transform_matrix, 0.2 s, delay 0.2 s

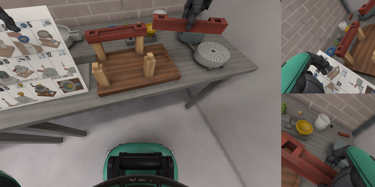R 620 -177 203, 1 0 -100, 100 -10 1, 37, tips 16 20 124, 25 73 125, 7 73 125, -10 43 56, -22 42 51. L 444 329 256, 23 -10 -97, -88 41 -26, 50, tips 15 -14 124, 24 -79 126, 6 -79 126, -10 -40 66, -21 -39 59. Base. Head 0 42. Camera 221 0 384, 48 0 -88, 0 -100 0
right matrix: 0.096 0.995 0.006 0.620 0.995 -0.096 -0.002 -0.177 -0.001 0.006 -1.000 0.203; gripper: 0.037; thumb: 0.016 0.020 0.124; index: 0.025 0.073 0.125; middle: 0.007 0.073 0.125; ring: -0.010 0.043 0.056; little: -0.022 0.042 0.051
left matrix: -0.420 -0.877 0.234 0.444 -0.908 0.407 -0.104 0.329 -0.004 -0.255 -0.967 0.256; gripper: 0.050; thumb: 0.015 -0.014 0.124; index: 0.024 -0.079 0.126; middle: 0.006 -0.079 0.126; ring: -0.010 -0.040 0.066; little: -0.021 -0.039 0.059
base: 0.000 0.000 0.000
head: -0.001 0.734

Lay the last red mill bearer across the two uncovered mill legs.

right matrix: -0.044 0.999 0.006 0.568 0.999 0.044 -0.002 -0.083 -0.002 0.006 -1.000 0.205; gripper: 0.023; thumb: 0.020 0.063 0.107; index: 0.022 0.050 0.118; middle: 0.005 0.051 0.117; ring: -0.011 0.043 0.056
left matrix: -0.420 -0.877 0.234 0.444 -0.908 0.407 -0.104 0.329 -0.004 -0.256 -0.967 0.256; thumb: 0.015 -0.014 0.125
head: 0.002 0.734
